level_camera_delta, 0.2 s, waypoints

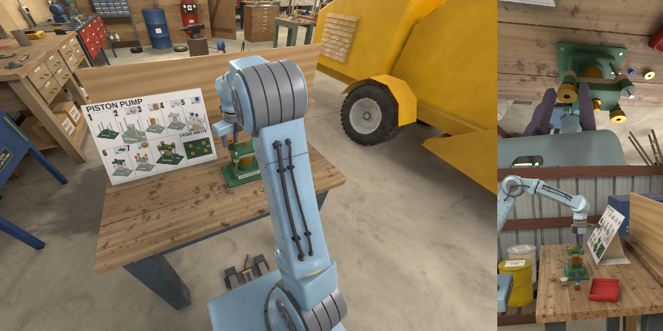R -53 422 583, 0 100 0, 77 0 64, 37. Base. Camera 573, 0 69 73, 100 0 0

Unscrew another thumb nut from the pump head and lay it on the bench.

R504500493500552500500 B500500500
